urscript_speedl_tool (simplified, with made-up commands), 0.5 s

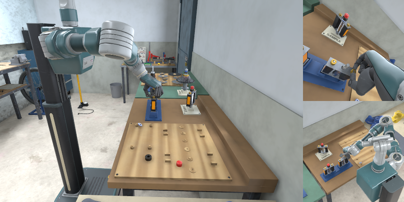R 14 335 842, 0 100 0, 99 0 -17, 1, tips 17 35 106, 18 58 108, 7 43 70, -10 40 62, -21 40 56. Base. Camera 440, 0 38 92, 100 -1 0

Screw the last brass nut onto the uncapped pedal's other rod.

speedl(in_tool([0.001, -0.005, -0.001, 0.00, 0.00, 1.16]), a=5)
rq_move(255)
set_thumb([0.000, 0.000, 0.000])
set_index([0.000, 0.000, 0.000])
set_middle([0.000, 0.000, -0.007])
set_ring([0.000, 0.002, -0.008])
set_little([-0.002, 0.002, -0.007])
set_base([0.000, 0.000, 0.000])
